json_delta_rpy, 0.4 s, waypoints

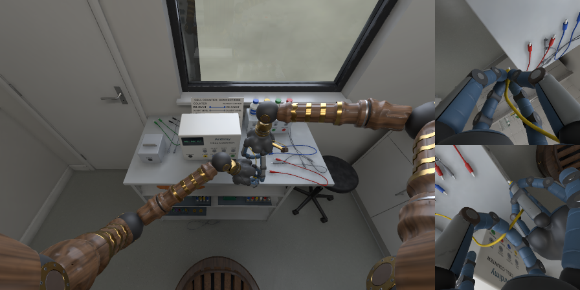R 606 -182 1050, 0 0 -100, -14 99 0, 0, tips 0 -9 163, 115 0 177, 0 9 163, -115 0 177. L 558 -195 941, 17 -63 -76, 97 24 1, 8, tips 0 14 179, 13 -1 180, 0 -14 179, -14 0 180. Base. Head 0 50. Camera 114 -2 1741, 64 0 -77, 0 -100 0

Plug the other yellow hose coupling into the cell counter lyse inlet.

{"right": {"position": {"x": 0.0, "y": 0.0, "z": 0.2}, "rotation": {"roll": -0.1, "pitch": 0.0, "yaw": 0.0}, "grip": 0.10, "thumb": {"thumb_x": 0.0, "thumb_y": -12.7, "thumb_z": -0.6}, "index": {"index_x": 25.0, "index_y": 0.0, "index_z": -15.3}, "middle": {"middle_x": 0.0, "middle_y": 12.6, "middle_z": -0.6}, "ring": {"ring_x": -22.7, "ring_y": 0.0, "ring_z": -12.8}}, "left": {"position": {"x": 0.0, "y": -0.1, "z": 0.2}, "grip": 0.00, "thumb": {"thumb_x": 0.0, "thumb_y": -11.6, "thumb_z": -6.1}, "index": {"index_x": -17.9, "index_y": 0.1, "index_z": -10.1}, "middle": {"middle_x": 0.1, "middle_y": 16.8, "middle_z": -9.2}, "ring": {"ring_x": 18.0, "ring_y": -0.1, "ring_z": -10.1}}}
